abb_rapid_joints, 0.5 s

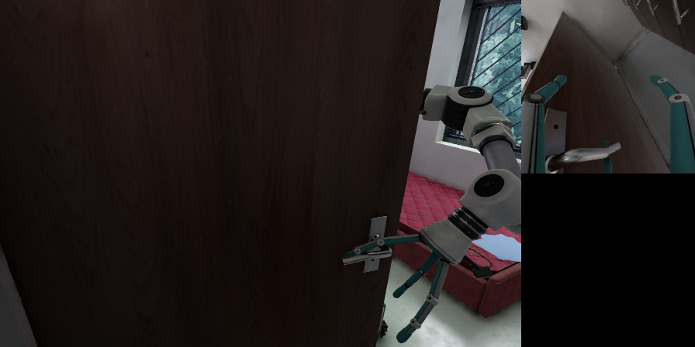R joints 87 -5 115 73 -137 -61 59, 386 -629 955, -48 -37 -79, -15 -86 50, 175, tips 0 -96 199, 83 48 199, -86 47 199. Torso joints 442. Base. Camera 515 -1159 1404, -61 71 -35, 75 66 0
MoveAbsJ [87.3,-5.1,115.3,72.7,-137.1,-61.1,59.4], vmax, fine, tool0;
g_MoveTo 174.9;
Set_thumb [0.0,-96.4,199.3];
Set_index [83.2,48.3,199.5];
Set_middle [-86.0,47.1,199.0];
Set_torso [442.2];
Set_base [0.0,0.0,0.0];

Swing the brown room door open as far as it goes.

MoveAbsJ [91.6,-7.0,111.6,67.6,-138.5,-70.2,60.8], vmax, fine, tool0;
g_MoveTo 173.6;
Set_thumb [0.0,-96.3,199.3];
Set_index [82.3,47.6,199.5];
Set_middle [-69.7,52.4,201.9];
Set_base [0.2,0.1,0.0];
